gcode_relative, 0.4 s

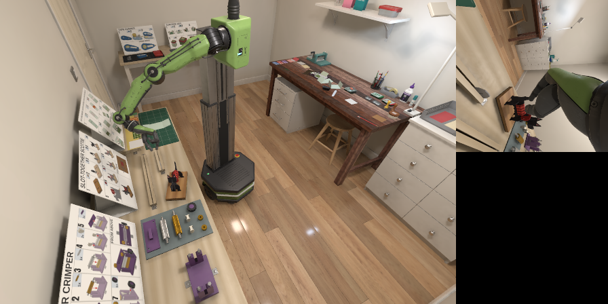R 136 -641 174, 70 -18 -69, 29 96 4, 4, tips 16 33 124, 16 60 126, 6 44 74, -10 40 66. Base. Camera 1038 -883 940, -55 47 -69, 65 76 0

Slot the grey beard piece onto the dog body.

G91 G1 X-21.7 Y11.9 Z1.9 A0.1 B-1.7 C1.9 S3.9
